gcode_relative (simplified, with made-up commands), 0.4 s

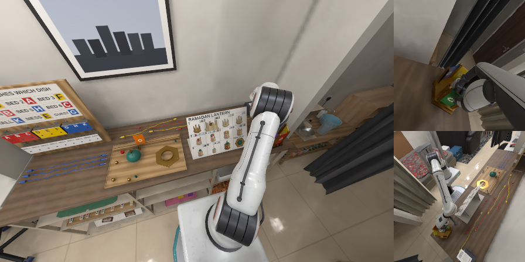R 524 -527 914, -2 -4 -100, -43 -90 4, 2, tips 21 55 176, 34 78 178, 8 78 178, -14 61 79, -31 60 72. Base. Head -15 48. Camera 18 134 1597, 65 -17 -74, -26 -97 0

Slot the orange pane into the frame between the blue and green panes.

G91 G1 X0.0 Y0.0 Z0.0 A0.0 B0.0 C0.0 S15.5
M100 (thumb) -0.1 -7.0 0.1
M100 (index) 0.1 6.6 0.1
M100 (middle) 0.0 5.5 0.0
M100 (ring) 0.6 -3.1 5.8
M100 (little) 0.0 -2.8 6.6
